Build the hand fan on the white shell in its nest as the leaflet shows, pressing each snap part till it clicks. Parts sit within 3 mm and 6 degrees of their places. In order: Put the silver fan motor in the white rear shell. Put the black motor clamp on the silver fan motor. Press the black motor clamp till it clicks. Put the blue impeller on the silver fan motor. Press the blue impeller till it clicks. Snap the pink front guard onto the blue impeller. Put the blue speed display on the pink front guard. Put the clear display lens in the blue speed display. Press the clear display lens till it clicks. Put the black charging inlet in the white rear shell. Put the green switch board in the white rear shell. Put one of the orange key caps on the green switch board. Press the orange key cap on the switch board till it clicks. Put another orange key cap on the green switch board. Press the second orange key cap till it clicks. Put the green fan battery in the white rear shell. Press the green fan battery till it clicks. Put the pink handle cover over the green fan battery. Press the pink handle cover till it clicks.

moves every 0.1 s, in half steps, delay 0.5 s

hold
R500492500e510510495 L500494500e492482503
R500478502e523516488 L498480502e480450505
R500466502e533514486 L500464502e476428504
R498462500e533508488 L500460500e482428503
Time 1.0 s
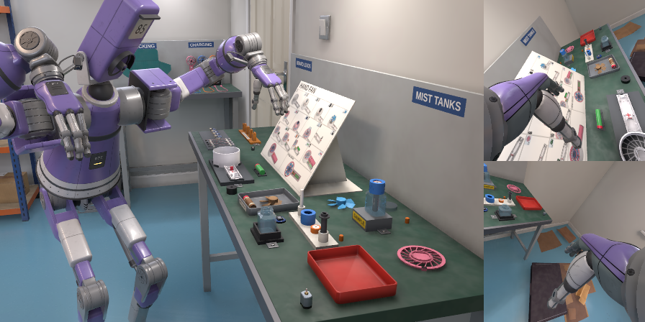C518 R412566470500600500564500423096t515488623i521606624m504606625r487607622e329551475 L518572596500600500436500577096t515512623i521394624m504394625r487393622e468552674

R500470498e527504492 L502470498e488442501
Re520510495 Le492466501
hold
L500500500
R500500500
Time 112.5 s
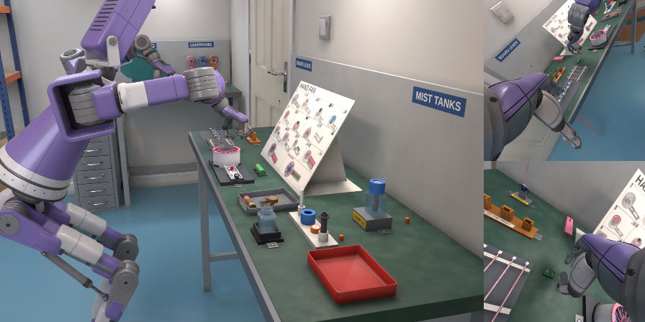C518 R494612646500600500600500508010t517529606i518565608m506544574r490540566e469549569 L419577713500600500407500536096t515512623i521394624m504394625r487393622e327545712

hold
R502500500
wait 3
R498512506
R497524512
R497536514
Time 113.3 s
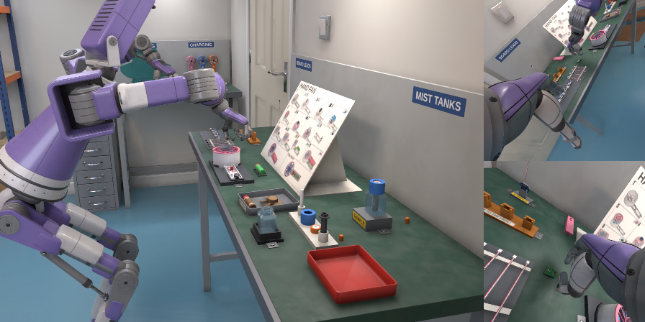C518 R494613646500600500600500508010t517529606i518565608m506544574r490540566e469550569 L419577713500600500407500536096t515512623i521394624m504394625r487393622e327545712

R499540512
R500538506e499516512
R500528502
hold
R500504500
hold
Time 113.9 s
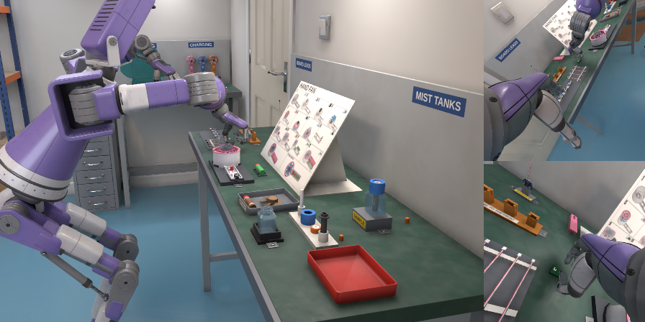C518 R494618648500600500600500508010t517529606i518565608m506544574r490540566e469553571 L419577713500600500407500536096t515512623i521394624m504394625r487393622e327545712

hold
Rt500505500i500495500
hold
Ri500495500
Ri501495500
Rt500499499i500498499
Rt501502498i501496498m500500498r500501498
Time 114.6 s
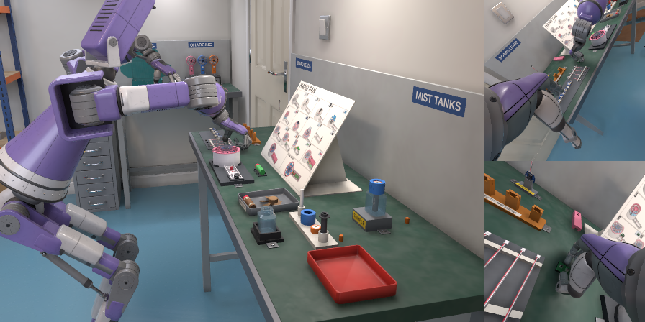C518 R494623648500600500600500508010t517529606i518565608m506544574r490540566e469555573 L419577713500600500407500536096t515512623i521394624m504394625r487393622e327545712

Rt501505497i501495497m500500497r500500497
Rm500500497r500500497
R500498500t501507497i501493497m500500497r500500497
R500496500m500500497r500500497
R500484500m500500497r500500497
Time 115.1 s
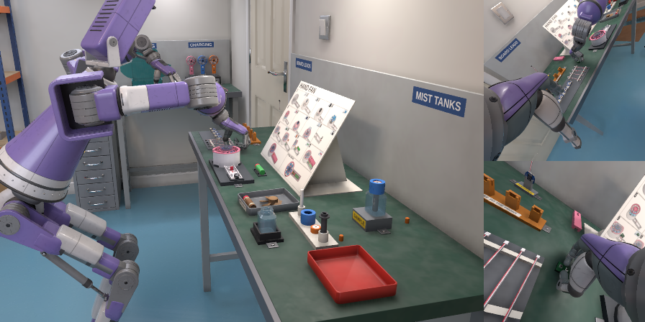C518 R494623648500600500600500508005t517532606i518560608m506544574r490540565e469555573 L419577713500600500407500536096t515512623i521394624m504394625r487393622e327545712

R500468500
R500442496m500500497r500501497
R501416492500498502500e497450484
R500398476500496502500m500500497
R497396452500494500500r500501499
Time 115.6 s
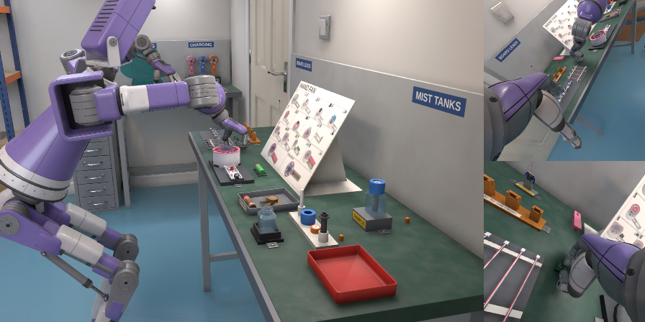C518 R494623648500600500600500508005t518532607i518560608m506544569r490540560e469555573 L419577713500600500407500536096t515512623i521394624m504394625r487393622e327545712

R493418423
R493438401500494500500m500501499r499501499e495464393
R492462385500494502500e488472379
R490480377498494502500
R490490377498494502500
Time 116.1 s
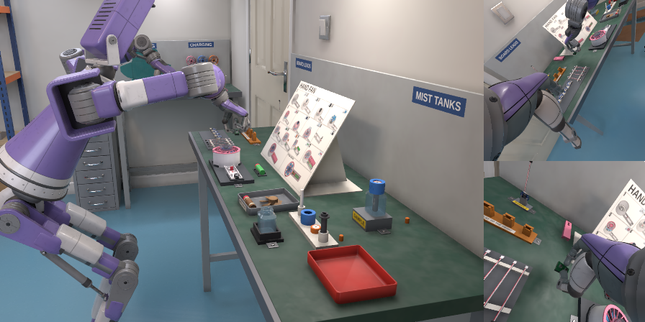C518 R494604645500600500600500510005t518532607i518560608m506544565r490541557e469546569 L419577713500600500407500536096t515512623i521394624m504394625r487393622e327544712

R490498375498494502500
R490510377500494502500e456520377
R492528383500494500500e448526380
R492550405500494500500
R495576429
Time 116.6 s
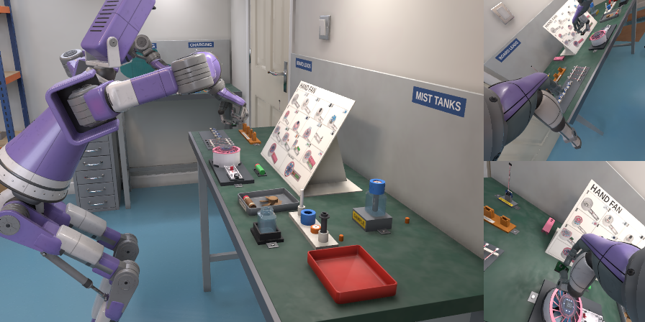C518 R492591618500600500599500515005t518532607i518560608m506545563r489543556e467538541 L419576713500600500407500536096t515512623i521394624m504394625r487393622e327546712

R497584460498496502500
R499580484
R500566496500498500500
R500548498e504516504
R500530498
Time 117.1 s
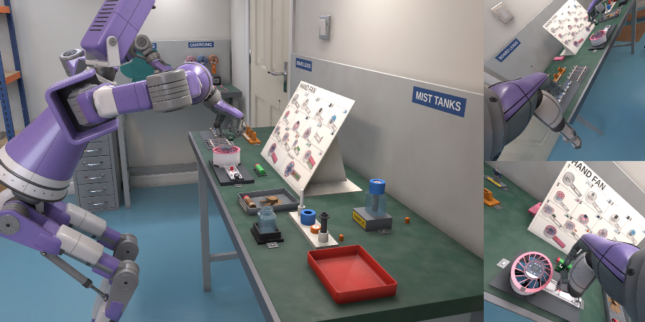C518 R490598590500600501598500520005t518532607i518560608m506545563r489543556e456544511 L419577713500600500407500536096t515512623i521394624m504394625r487393622e327545711

hold
R500502502
hold
hold
R500512500500496500500
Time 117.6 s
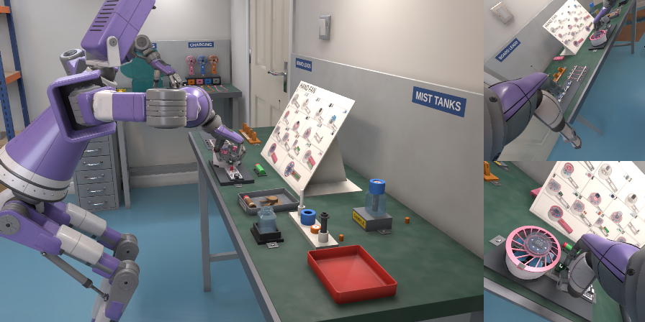C518 R489615586499600500598501522005t518532607i518560608m506545563r489543556e455553506 L419577713500600500407500536096t515512623i521394624m504394625r487393622e327545712

R502522498500494500500
R502520498
R500508500500498500500
R500504500
hold
hold
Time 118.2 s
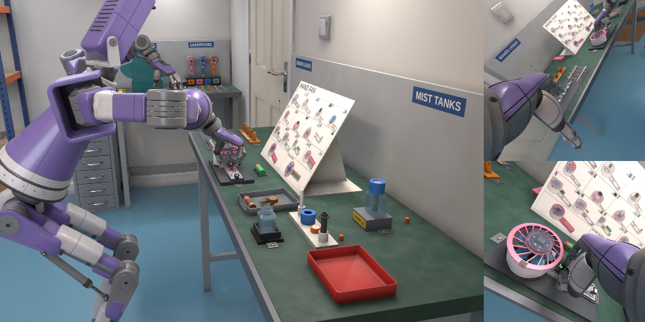C518 R489617587500600500597500523005t518532607i518560608m506545563r489543556e455554507 L419577713500600500407500536096t515512623i521394624m504394625r487393622e327545712

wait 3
R500504498
hold
hold
R500502498t500503498i501497499
R500500498t499500500i500499500
Rt500499500i500501500
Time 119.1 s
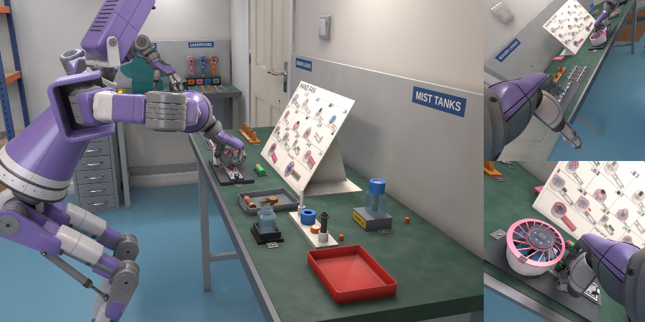C518 R490619586500600500597500525005t518532607i518559608m506545563r489543556e454555506 L419577713500600500407500536096t515512623i521394624m504394625r487393622e327545712

Rt500498500i499502500
Rt500497500i499503500
R500498500t500497500i499504500
R500486500
R500474502i500503500m500500501r500500501
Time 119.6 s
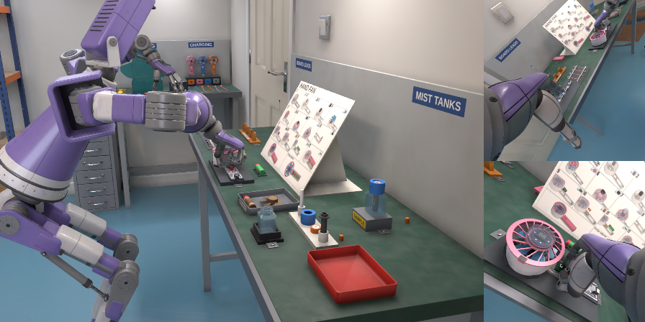C518 R490619586500600500597500525005t518532607i518559608m506545563r489543556e454555506 L419577713500600500407500536096t515512623i521394624m504394625r487393622e327546712

R500470502t500501500m500499505r500499505
R498474500m500500506
R500484500m500500506r500499505
R500494500m500500506r501499505
hold
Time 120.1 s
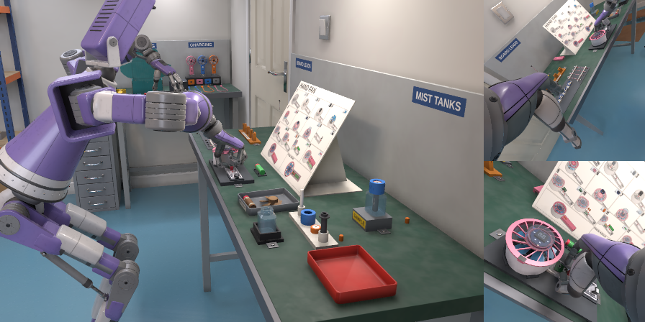C518 R490618586499600500597501525011t518529607i518563608m506545563r489543556e454555506 L419577713500600500407500536096t515512623i521394624m504394625r487393622e327546712

Ri500499500r500499503
R500498500t500503500i500497500m500500501
R504484500498500500500t500502499i500498499
R510466503494500498500t500504498i500496498m500500498r500501498
R522444507490500497500t500499500i500499500m500500501r500500501e511466521
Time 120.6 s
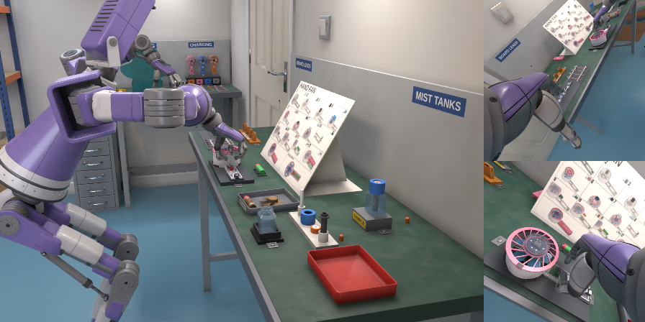C518 R490613586499600500597500525010t518529607i518565608m506544571r490541563e454553505 L419577713500600500407500536096t515512623i521394624m504394625r487393622e327545712

R533428510486500497500t500501500i500498500m500499500r501500500e514452529
R541422513486500497500t500500501i500500501m500500502r500500501e516450537
R543426513486500495500t500501500i500498500m500500501
R537436511486500495500i500500501
R534446508488500497500
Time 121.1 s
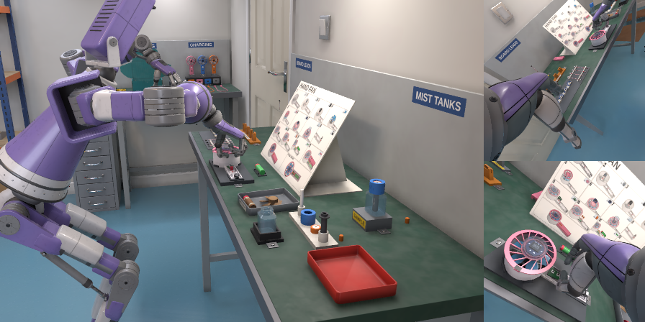C518 R490610586500600499597500525006t518532606i518563607m506544573r490540565e454551506 L419577713500600500407500536096t515512623i521394624m504394625r487393622e327546712

R524462506492500499500i500501500
R518472505496500498500
R510486503t500499500
hold
hold
